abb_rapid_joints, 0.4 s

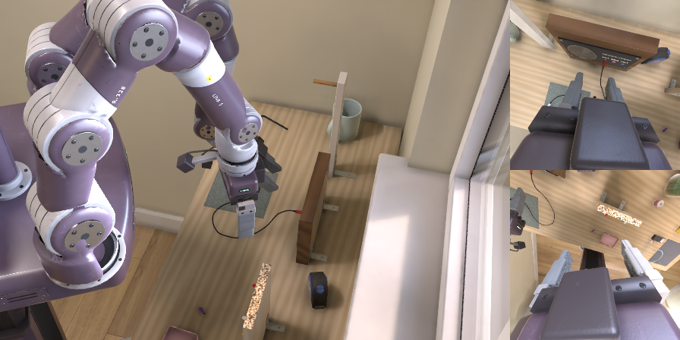R joints -17 11 20 125 0 25 17, 334 -106 365, 0 0 -100, 0 -100 0, 94. L joints -6 50 36 103 -8 -47 -13, 469 120 174, 60 -17 -78, -41 -90 -12, 44. Torso joints 882. Camera 166 -839 1283, 18 66 -73, 97 -26 0
T_ROB_R: MoveAbsJ [-17.1,10.8,19.7,124.7,-0.1,24.7,17.2], vmax, fine, tool0;
T_ROB_R: g_MoveTo 94.0;
T_ROB_L: MoveAbsJ [-6.4,50.1,36.1,102.6,-8.1,-47.2,-12.9], vmax, fine, tool0;
T_ROB_L: g_MoveTo 44.0;
Set_torso [882.0];

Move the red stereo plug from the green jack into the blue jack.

T_ROB_R: MoveAbsJ [-17.0,10.8,19.7,124.8,0.0,24.7,17.1], vmax, fine, tool0;
T_ROB_L: MoveAbsJ [-2.6,56.2,34.5,97.0,-23.3,-47.1,-5.6], vmax, fine, tool0;
